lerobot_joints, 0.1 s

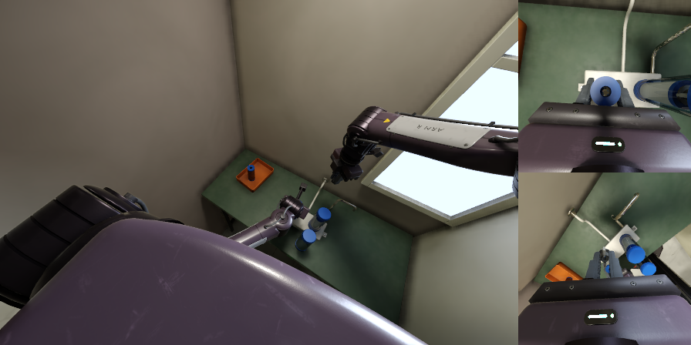R joints 102 6 -131 68 -56 25 -153, 573 -70 284, 0 0 -100, -78 -63 0, 14. L joints -2 0 -34 84 22 -53 3, 488 23 103, 49 -9 -87, -17 -99 0, 39. Torso joints 930. Base. Camera 120 33 850, 51 25 -82, 45 -89 0
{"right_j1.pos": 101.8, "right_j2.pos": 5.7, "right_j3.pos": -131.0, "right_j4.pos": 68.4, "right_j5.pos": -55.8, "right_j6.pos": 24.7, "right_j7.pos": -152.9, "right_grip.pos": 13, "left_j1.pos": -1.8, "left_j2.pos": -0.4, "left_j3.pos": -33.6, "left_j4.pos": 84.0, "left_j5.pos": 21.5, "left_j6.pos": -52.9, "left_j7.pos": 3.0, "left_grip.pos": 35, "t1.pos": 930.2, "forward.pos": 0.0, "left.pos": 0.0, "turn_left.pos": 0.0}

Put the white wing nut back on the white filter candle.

{"right_j1.pos": 101.8, "right_j2.pos": 5.7, "right_j3.pos": -131.0, "right_j4.pos": 68.4, "right_j5.pos": -55.8, "right_j6.pos": 24.8, "right_j7.pos": -152.9, "right_grip.pos": 0, "left_j1.pos": -1.8, "left_j2.pos": -0.5, "left_j3.pos": -33.5, "left_j4.pos": 83.7, "left_j5.pos": 21.3, "left_j6.pos": -52.8, "left_j7.pos": 3.1, "left_grip.pos": 55, "t1.pos": 930.0, "forward.pos": -0.2, "left.pos": 0.1, "turn_left.pos": 0.0}
